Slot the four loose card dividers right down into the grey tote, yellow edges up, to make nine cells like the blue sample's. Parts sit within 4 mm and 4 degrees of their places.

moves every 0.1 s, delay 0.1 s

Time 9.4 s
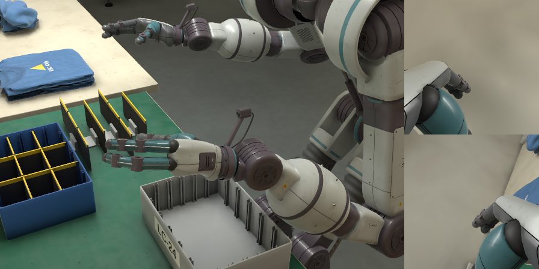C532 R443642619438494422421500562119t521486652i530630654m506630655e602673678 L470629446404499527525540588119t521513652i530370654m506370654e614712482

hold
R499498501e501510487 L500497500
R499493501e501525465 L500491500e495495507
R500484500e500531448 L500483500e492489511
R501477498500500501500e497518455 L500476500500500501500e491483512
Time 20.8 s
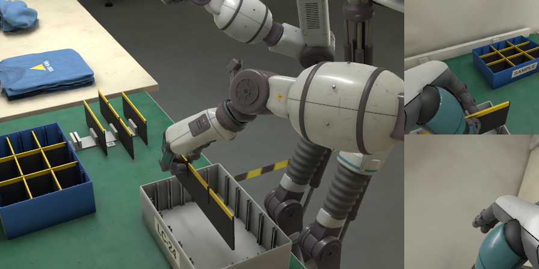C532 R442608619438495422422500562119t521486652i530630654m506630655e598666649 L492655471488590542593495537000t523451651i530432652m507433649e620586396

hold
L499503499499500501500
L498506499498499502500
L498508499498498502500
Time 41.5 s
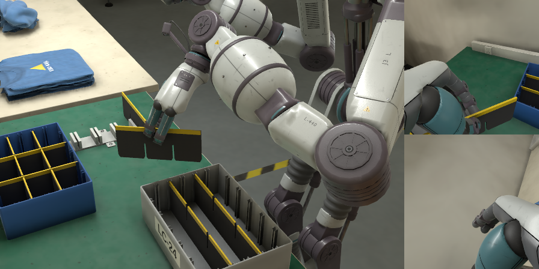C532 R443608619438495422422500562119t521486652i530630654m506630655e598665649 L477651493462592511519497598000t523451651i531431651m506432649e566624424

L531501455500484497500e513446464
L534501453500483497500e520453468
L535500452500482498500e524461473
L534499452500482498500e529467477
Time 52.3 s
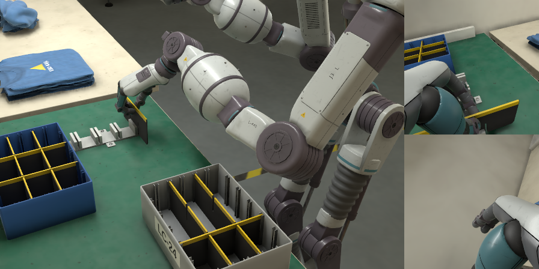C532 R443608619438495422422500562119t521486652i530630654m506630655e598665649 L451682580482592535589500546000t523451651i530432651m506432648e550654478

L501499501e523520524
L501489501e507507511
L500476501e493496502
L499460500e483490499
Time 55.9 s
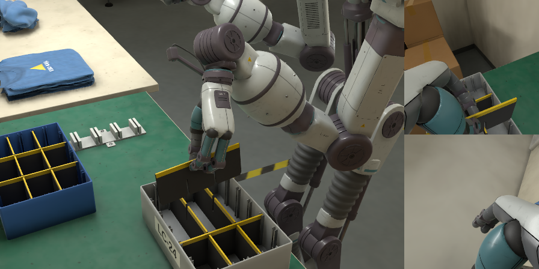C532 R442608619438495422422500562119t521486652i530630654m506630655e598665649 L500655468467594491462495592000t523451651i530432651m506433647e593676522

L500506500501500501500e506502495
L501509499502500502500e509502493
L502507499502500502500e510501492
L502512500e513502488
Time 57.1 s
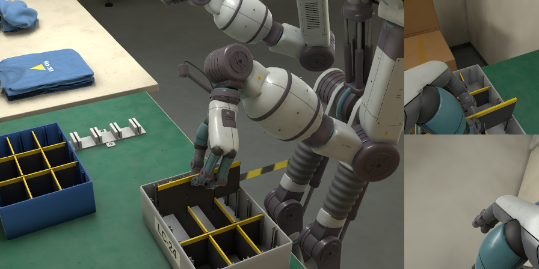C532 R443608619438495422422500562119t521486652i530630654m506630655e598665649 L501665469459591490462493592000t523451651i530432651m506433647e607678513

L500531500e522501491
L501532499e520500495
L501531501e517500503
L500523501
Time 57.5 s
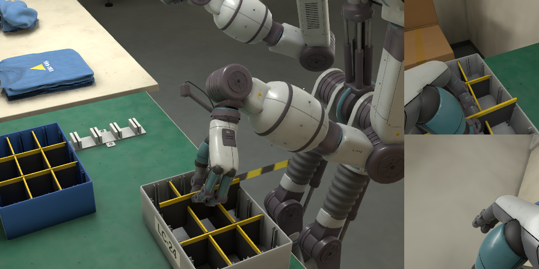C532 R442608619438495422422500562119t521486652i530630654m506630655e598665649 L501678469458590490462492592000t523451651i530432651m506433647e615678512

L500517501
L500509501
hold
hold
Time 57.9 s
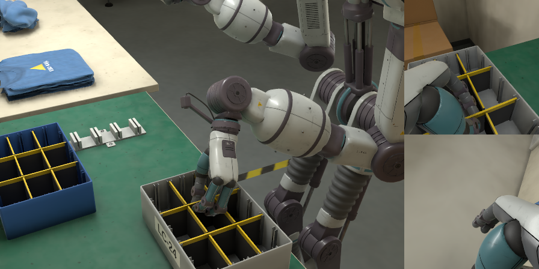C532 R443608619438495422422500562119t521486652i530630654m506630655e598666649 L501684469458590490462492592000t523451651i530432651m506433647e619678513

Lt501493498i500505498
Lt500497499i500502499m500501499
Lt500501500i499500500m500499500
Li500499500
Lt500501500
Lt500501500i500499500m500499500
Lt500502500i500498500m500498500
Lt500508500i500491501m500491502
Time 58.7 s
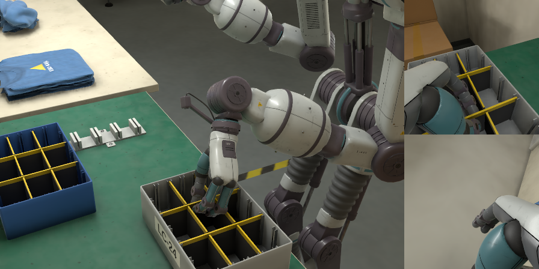C532 R443608619438495422422500562119t521486652i530630654m506630655e598666649 L501684469458590490462492592002t523453651i530430651m506431648e619678513

Lt499515501i500484503m500483505
Lt499514502i500486503m500485506
Lt499510501
Lt499505501
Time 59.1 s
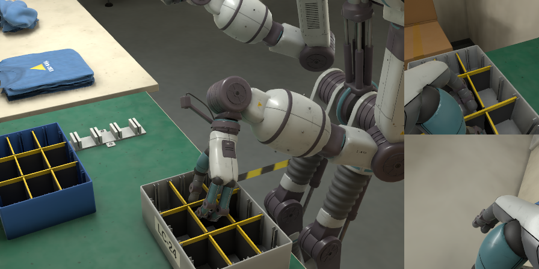C532 R443608619438495422422500562119t521486652i530630654m506630655e598666649 L501684469458590490462492592032t522467653i530414654m506415653e619678513

hold
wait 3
L500499500
L500490500
L500479500
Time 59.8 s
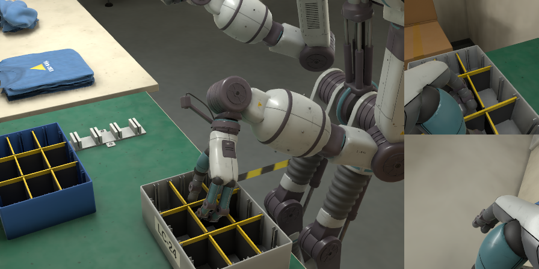C532 R443608619438495422422500562119t521486652i530630654m506630655e598666649 L501684469458590490462492592037t521471653i530413654m506414654e619678513

L499466500e483500494
L499457502e476500492
L495454511e468499498
L491458524e464499507
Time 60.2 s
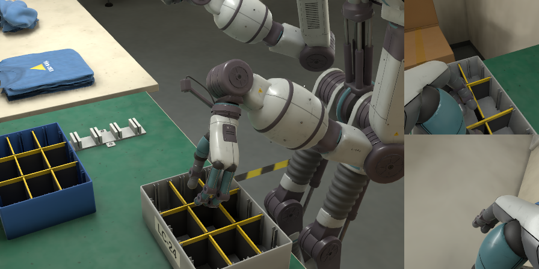C532 R443608619438494422422500562119t521486652i530630654m506630655e598665649 L501671469458590490462492592037t521471653i530413654m506414654e613678511

L485468537e464498521
L482479545e468496538
L480485548e473494548
L481486546e477491547
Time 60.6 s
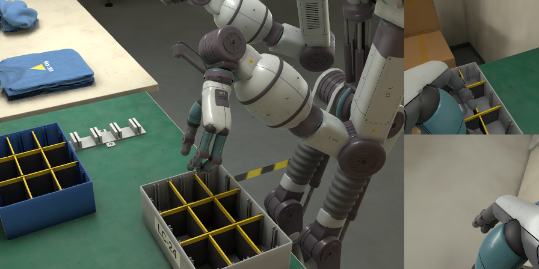C532 R442608619438495422422500562119t521486652i530630654m506630655e598666648 L496658482458590490462492592037t521471653i530413654m506414654e599677519

L485489537e483492537
L489493527e489494527
L494497515e494497515
Le498498506
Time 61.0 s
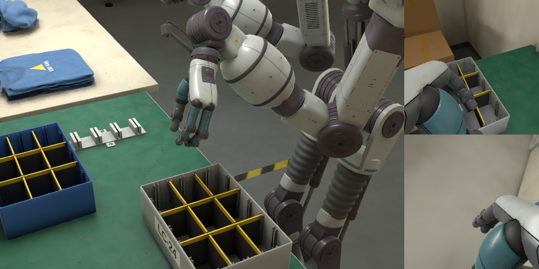C532 R442608619438495422422500562119t521486652i530630654m506630655e598666649 L489653498458590490462493592037t521471653i530413654m506414654e591674535

hold
hold
hold
hold
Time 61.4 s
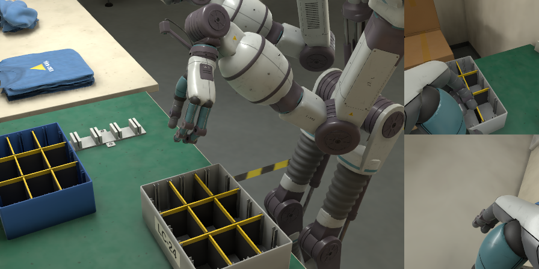C532 R443608619438495422422500562119t521486652i530630654m506630655e598665649 L489653499458590490462492592037t521471653i530413654m506414654e591673536

hold
hold
hold
hold
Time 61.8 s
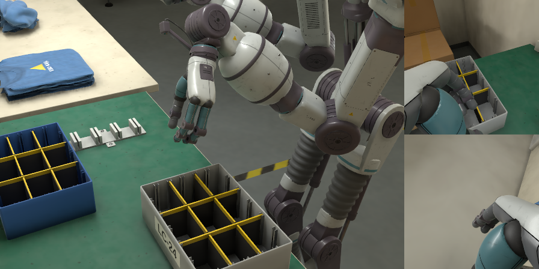C532 R443608619438495422422500562119t521486652i530630654m506630655e598665649 L489653499458590490462492592037t521471653i530413654m506414654e591673536

hold
hold
hold
hold
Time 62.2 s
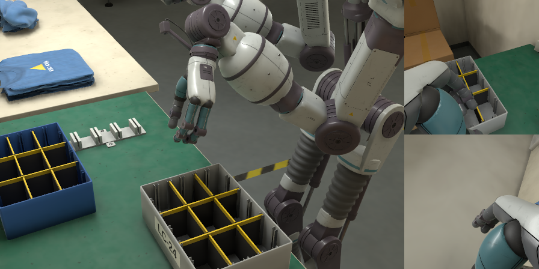C532 R443608619438495422422500562119t521486652i530630654m506630655e598665649 L489653499458590490462492592037t521471653i530413654m506414654e591673536

done
